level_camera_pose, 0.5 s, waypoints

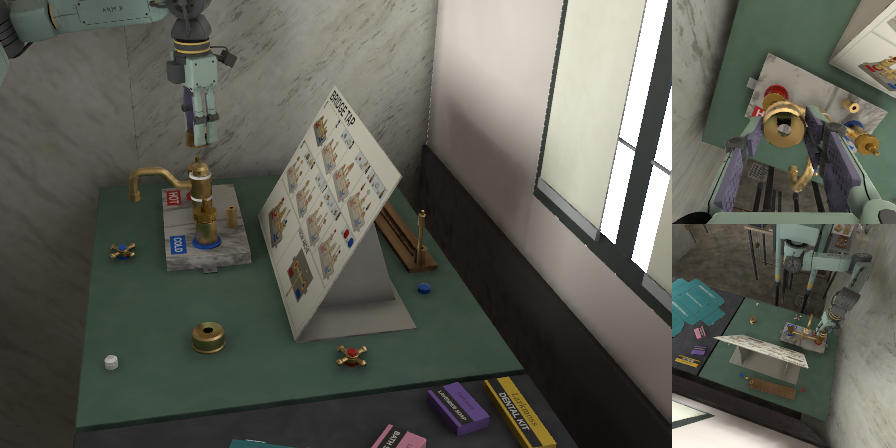R -248 527 1380, 0 100 0, 60 0 -80, 47. Base. Camera 1456, 1 46 89, 100 -2 0
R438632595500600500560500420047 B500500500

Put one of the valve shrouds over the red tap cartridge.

R436638599500600501562500421040
